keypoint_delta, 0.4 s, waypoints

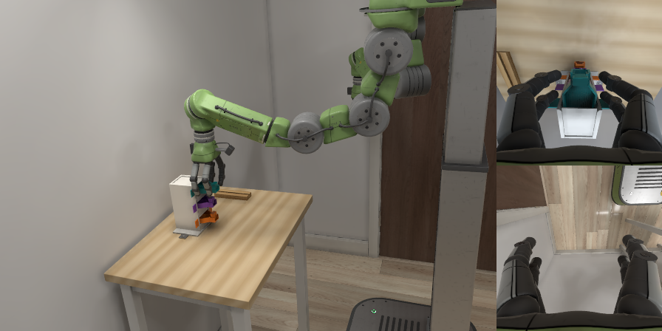R 436 576 1903, 0 100 0, -38 0 -92, 126, tips 18 -74 147, 18 74 147, -18 74 147, -18 -74 147. L -166 556 1257, -2 100 1, -38 0 -92, 55, tips 18 37 146, 18 -35 146, -18 -43 147, -18 44 146. Camera 1502, -3 37 93, 100 9 0

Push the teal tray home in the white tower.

R500500500 L503500499497499492503499506t500503500i500495500m500503500r500496500
